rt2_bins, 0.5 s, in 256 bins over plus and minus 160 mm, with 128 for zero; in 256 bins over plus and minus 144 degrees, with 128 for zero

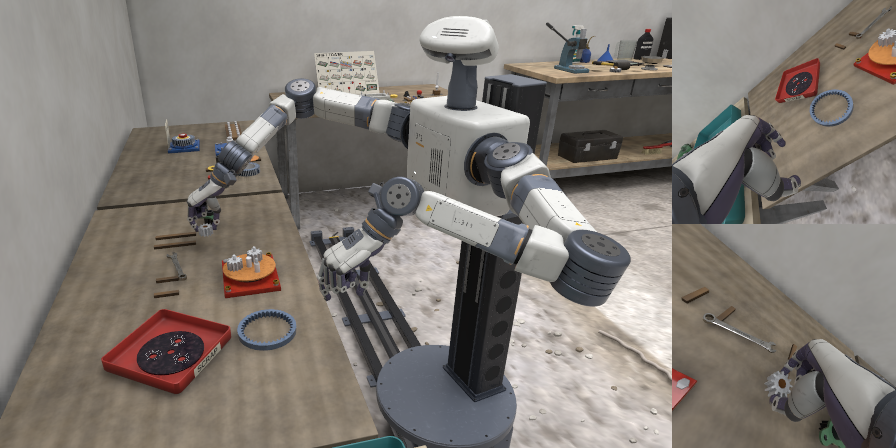R 661 -321 71, 0 1 -100, 98 -20 0, 19, tips 15 22 124, 15 69 125, 7 44 64, -10 42 57, -22 42 51. L 495 276 163, 0 -1 -100, -98 18 0, 32, tips 15 -15 124, 15 -79 125, 6 -43 74, -10 -41 66, -21 -39 60. Base. Camera 835 1022 705, -36 -83 -44, -92 40 -1

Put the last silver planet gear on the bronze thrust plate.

0 99 213 147 128 128 128 245 129 134 126 129 123 127 128 129 127 128 128 128 128 128 128 128 128 128 128 128 128 171 128 128 128 128 128 128 128 128 128 128 128 128 128 128 128 128 128 128
